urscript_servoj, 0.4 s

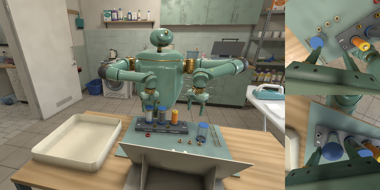R joints 98 17 -96 115 119 -102 -82, 359 -21 1001, 2 -1 -100, -53 85 -2, 70. L joints 118 58 -112 122 128 -98 50, 400 259 1047, 0 0 -100, -65 -76 0, 70. Torso joints 355. Base. Camera 1211 116 1479, -90 -19 -40, -21 98 0
servoj([1.7067, 0.3039, -1.6818, 2.0157, 2.0832, -1.7816, -1.4299]) # right
rq_move(92) # right
servoj([2.0570, 1.0201, -1.9501, 2.1303, 2.2306, -1.7140, 0.8738]) # left
rq_move(92) # left
set_torso([0.355])
set_base([0.000, 0.000, 0.0000])

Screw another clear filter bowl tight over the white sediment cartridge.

servoj([1.5854, 0.3131, -1.5615, 2.0270, 2.0901, -1.9509, -2.2562]) # right
set_base([0.000, 0.000, -0.0002])
